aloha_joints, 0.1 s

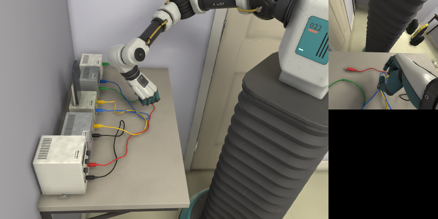R joints -21 71 102 94 -88 -93, 209 -467 68, -19 -21 -96, -27 95 -16, 9, tips 18 30 106, 18 64 108, 6 43 74, -10 40 66, -22 39 60. Torso joints 457. Base. Camera 867 131 786, -60 -46 -65, -66 74 9
[-0.368, 1.233, 1.781, 1.638, -1.536, -1.619, 0.09, 0.018, 0.030, 0.106, 0.018, 0.064, 0.108, 0.006, 0.043, 0.074, -0.010, 0.040, 0.066, -0.022, 0.039, 0.060, 0.457, 0.000, 0.000, 0.000]

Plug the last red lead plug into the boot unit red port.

[-0.495, 1.281, 1.728, 1.690, -1.525, -1.843, 0.09, 0.018, 0.030, 0.107, 0.017, 0.064, 0.107, 0.006, 0.043, 0.074, -0.010, 0.040, 0.066, -0.021, 0.039, 0.060, 0.457, 0.000, 0.000, -0.001]
